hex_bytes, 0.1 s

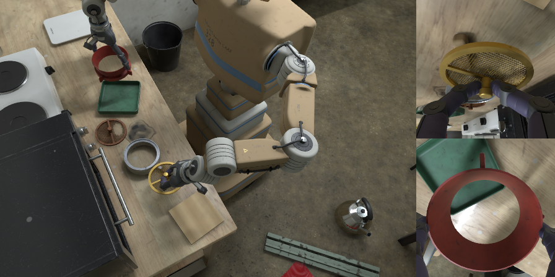R -314 881 833, 0 100 0, -87 0 49, 124, tips 0 -74 146, 0 67 146. L -86 937 400, -49 83 28, -50 0 -86, 7, tips 0 13 145, 0 -11 146. Base. Camera 1823, 4 87 50, 100 -5 0

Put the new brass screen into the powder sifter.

8008008008008008002218008008008008008006F67AA8D682E803857FFF800800800800800800800800800
